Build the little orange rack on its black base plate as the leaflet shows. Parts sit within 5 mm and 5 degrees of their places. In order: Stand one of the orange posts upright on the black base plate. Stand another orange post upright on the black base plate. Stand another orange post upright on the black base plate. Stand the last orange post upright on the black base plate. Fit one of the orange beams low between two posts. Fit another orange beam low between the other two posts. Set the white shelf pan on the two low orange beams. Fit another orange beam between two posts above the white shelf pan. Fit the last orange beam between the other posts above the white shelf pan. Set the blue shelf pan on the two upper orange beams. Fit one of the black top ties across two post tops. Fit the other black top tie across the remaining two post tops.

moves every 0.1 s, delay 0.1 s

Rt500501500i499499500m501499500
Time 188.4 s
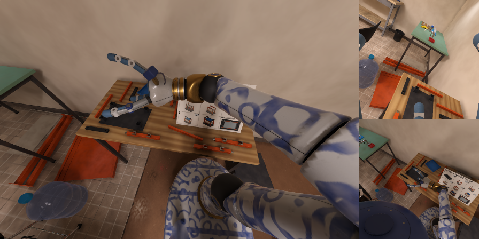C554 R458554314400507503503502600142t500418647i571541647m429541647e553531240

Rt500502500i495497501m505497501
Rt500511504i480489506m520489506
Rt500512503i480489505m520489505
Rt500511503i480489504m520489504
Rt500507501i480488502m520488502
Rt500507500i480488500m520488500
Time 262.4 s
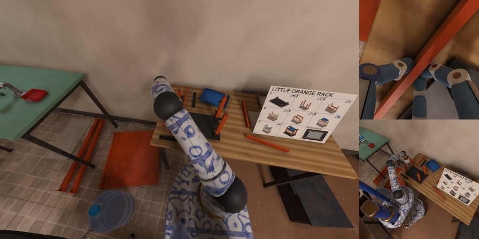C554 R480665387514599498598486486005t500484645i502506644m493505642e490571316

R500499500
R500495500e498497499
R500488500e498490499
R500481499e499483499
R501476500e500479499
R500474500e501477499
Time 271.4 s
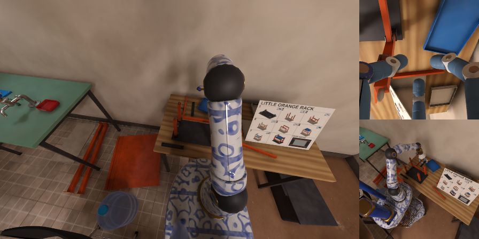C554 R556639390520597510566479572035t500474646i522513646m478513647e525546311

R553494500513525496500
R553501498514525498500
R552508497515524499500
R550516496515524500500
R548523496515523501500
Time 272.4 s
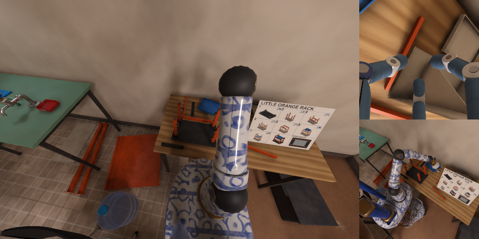C554 R606655390537587532593467483035t500474646i522513646m478513647e539551319

R506514500504504501500
hold
R500500500
hold
R500501500
R502507500497500502500
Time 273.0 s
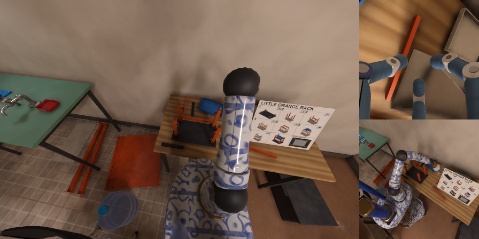C554 R608659391537586534592470476035t500474646i522513646m478513647e543554322

R504514499493500503500
R506522498489500504500
R507527497486500505500
R508530497484500506500
R508530497484500506500
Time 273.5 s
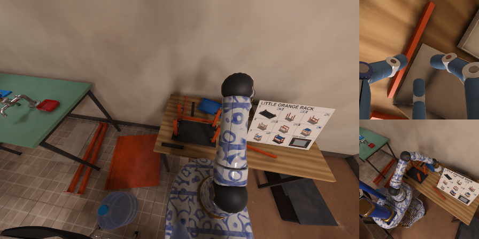C554 R611670389531593518594472481035t500474646i522513646m478513647e545562329

R507527498487499505500
R507524498490499504500
R505521498493500503500
R504519498495500502500
R504517499
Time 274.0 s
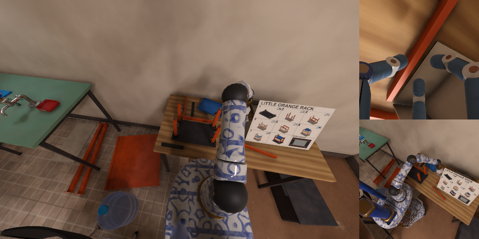C554 R614684387524597498596476487035t500474646i522513646m478513647e552579337

R505516500499500500500
R504515499
R504513500
R502509499
R501503500
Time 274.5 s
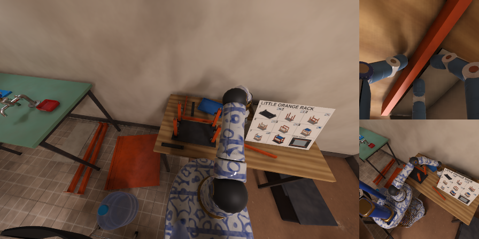C554 R616691387524597496596476487035t500474646i522513646m478513647e555586339

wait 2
Rt500502500i498499500m503499500
Rt500504500i497498500m505497500
Rt500504500
Rt500504500i496498500m505497500
Rt500504500i496498500m505497500
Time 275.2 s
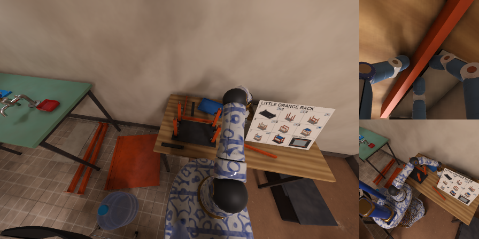C554 R616692387524597497596476487029t500477646i520512646m481511647e555586339

Rt500504500i496498500m505497500
Rt500504500i496497500m505497500
Rt500505500i496497500m505497500
Rt500499500i496497500m505497499
Ri496497500m506496499
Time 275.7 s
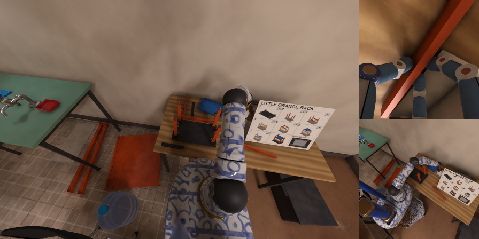C554 R616692387524597497596476487017t500482647i515509647m487508647e555586339

Ri495497500m501499499
Ri495497500
Ri495497500
Ri495496500
Ri494496499
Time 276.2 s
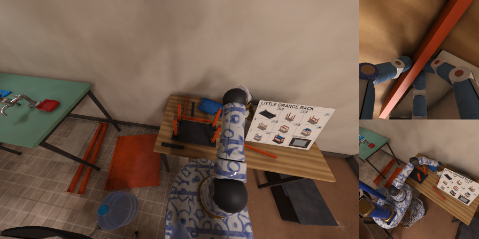C554 R616692387524597497596476487013t500480647i509506647m490507647e555586339

Rt500507497i492494494m508495496
Rt500518491i479487482m521487485
Rt500528484i470481470m531481473
Rt500530482i469481469m531482471
Rt500529482m530483472
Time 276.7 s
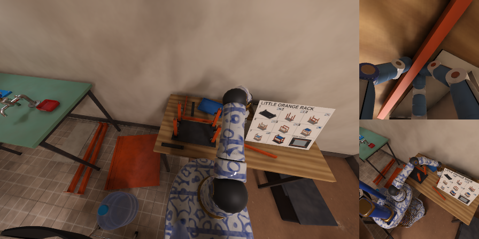C554 R616692387524597497596476487005t500481646i504504645m494504644e555586339

hold
hold
R497488500
R494475501
R491465500
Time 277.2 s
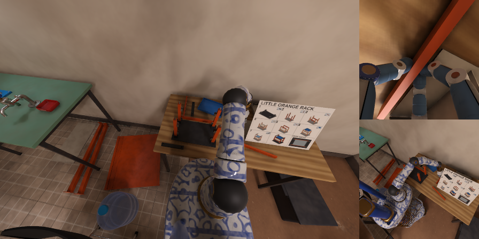C554 R616691387524597497596476487004t500483646i504504645m494504644e554585339

R489460500
R486455497e483471489
R483452494500498501500e481467485
R480451492501494501500
R477451490501491501500
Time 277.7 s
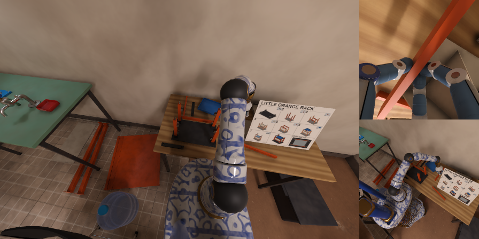C554 R609669386524597498596476489004t500483646i504504645m494504644e547570333

R474452489502489501500
R472454489502487500500
R470456489501486500500
R467458489500484501500
R464461489500483501500
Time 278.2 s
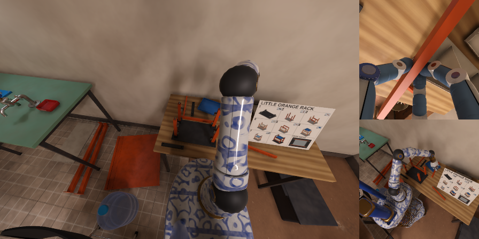C554 R595644381523597507597477508004t500483646i504504645m494504644e538549316

R462466489500482500500
R461473490500481500500
R461480491499481500500
R462487492498481500500
R463493493497481501500
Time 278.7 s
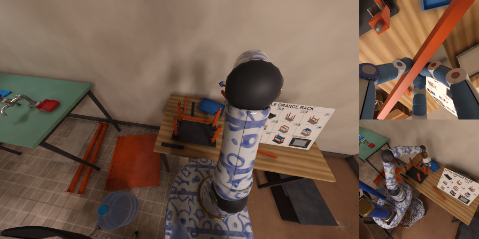C554 R575628375519597514589477540004t500483645i504504645m494504644e533536297

R463499494497481501500
R464505494497481501500
R464511494496481501500
R465515494495481502500
R466521494495482502500
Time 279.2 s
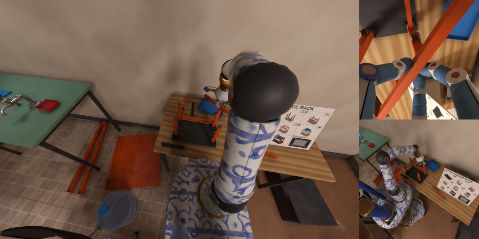C554 R555628371513598515569480569004t500483645i504504645m494504644e532533290

R467526494495482502500
R468531493495482503500
R469535492494482504500
R471539491494483504500
R472542490495485503500
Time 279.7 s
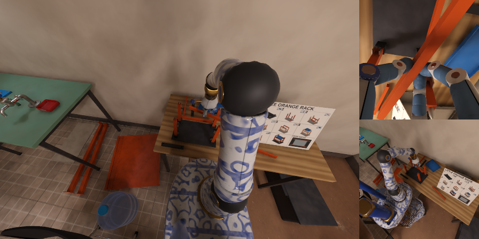C554 R538644367505600508543491590004t500483645i504504645m494504644e529535295

R475543489497491502500
R479541489498496502500
R486533490
R492523493
R496512496
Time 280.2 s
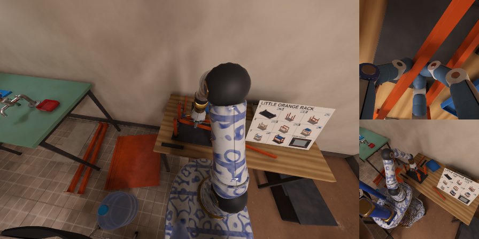C554 R525665361501600502528498596004t500483645i504504645m494504644e524542305

hold
hold
hold
hold
R499500491499500500500
R498501483498499501500
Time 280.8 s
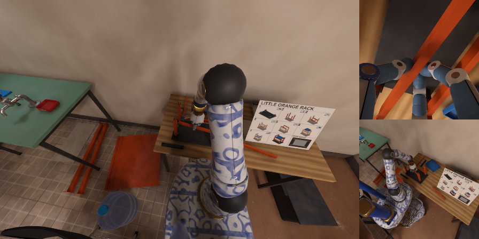C554 R524668360500600503529497596004t500483645i504504645m494504644e524543307

R499500483
R501500486499498501500
R501500487499495500500
R500500489499493500500
R499502491500492500500
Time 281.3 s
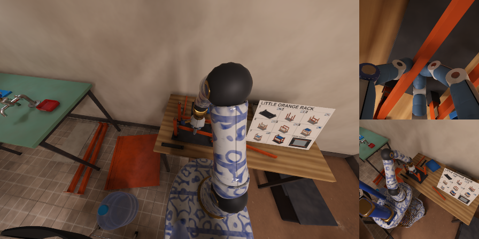C554 R524669352499600501525500597004t500483645i504504645m494504644e525541304

R499504493500494500500
R499508496499496500500
R499512499
R500515501500500500500
R500515500
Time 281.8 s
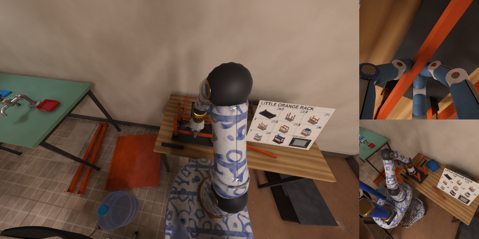C554 R523672349499600500515500599004t500483645i504504645m494504644e525541305

R500510500
hold
Rt500527483
hold
Rt500521489i476484479m523486481
Rt500507497i491494494m509495495
Rt500499500i501500500m500500501
Rt500499500i501501500m499501500
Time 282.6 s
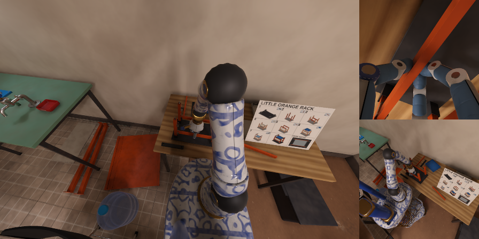C554 R523676350499600500516500599005t500482645i504505645m494505644e525543308

Rt500499500i501501500m499501500
Rt500498499i501500499m498500499
Rt500494500i505502500m494503500
Rt500489500i516507500m488506501
Rt500491501i517508501m488506502
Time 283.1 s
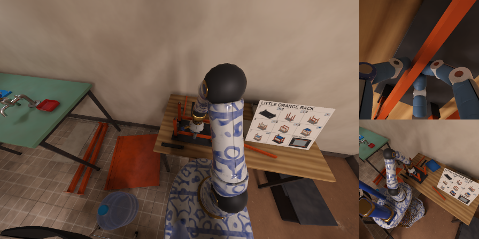C554 R523677350499600500516500599011t500479645i507506646m492506645e525544308

Rt500496501i512505501m491504502
Rt500501501m495502501
Rt500504500
Rm498501500
hold
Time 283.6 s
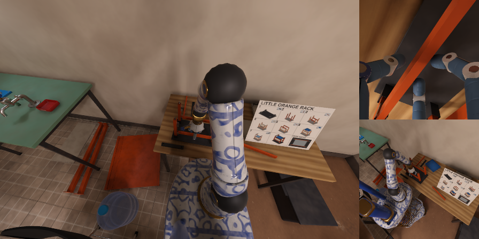C554 R523677350499600500516500599036t500472647i522513646m479512647e525544308

Rt500501500
R500498500
R500488500
R501475500
R503463501
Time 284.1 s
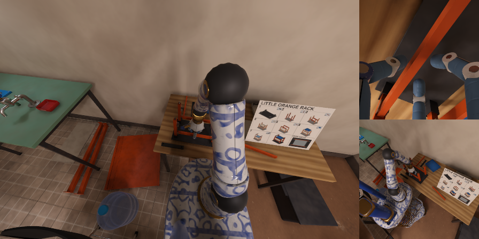C554 R523673349499600500516500599036t500474646i522513646m478513647e525543307

R506457505
R511454512
R517453518499500498500
R522454521497500495500
R524456523496500493500
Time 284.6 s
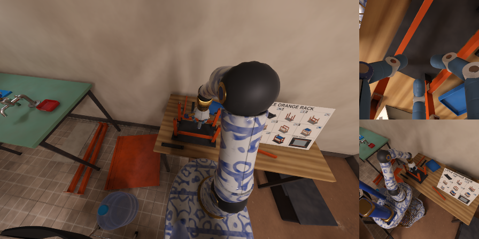C554 R529650355501600500516500599036t500474646i522513646m478513647e529535294

R526458524495500492500
R528461525495500492500e496506511
R531464526495501492500
R534467526495501492500
R538474524495500493500
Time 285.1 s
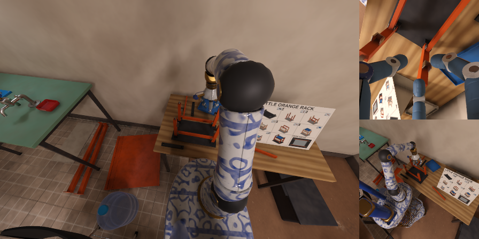C554 R544628368514599491517506598036t500474646i522513646m478513647e529536297

R538481522495500494500
R533489518496500496500
R525496513497500498500
R514499506499500499500
hold
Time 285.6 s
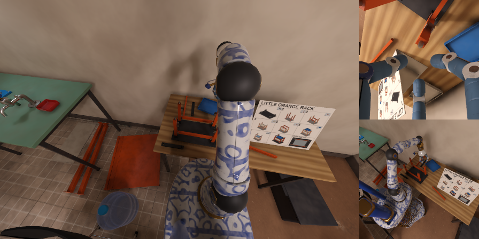C554 R560621377521597484517512598036t500474646i522513646m478513647e532543309

hold
hold
B500499500
B502494500
B505484500
B509471500
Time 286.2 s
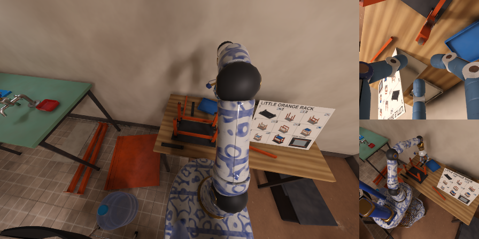C554 R561621378521596485517512598036t500474646i522513646m478513647e533543309

B513460499
B515452499
B517445499
B519440499
B520438499
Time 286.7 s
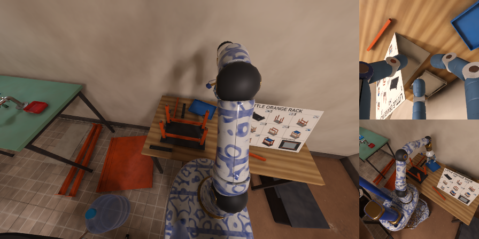C554 R561621378521596485517512598036t500474646i522513646m478513647e533543309

B520439499
B518442499
B516447499
B514454500
B512464500
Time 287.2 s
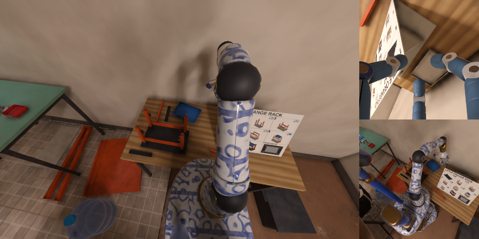C554 R561621378521597484517512598036t500474646i522513646m478513647e532543309

B508476500
B504488500
hold
hold
hold
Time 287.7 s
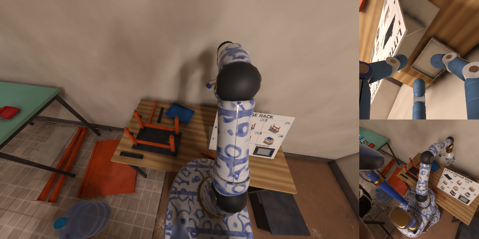C554 R561621378521597484517512598036t500474646i522513646m478513647e532543309

hold
R511502505499500500500
R522506509498501500500
R534513512498501502500
R541520512498500504500
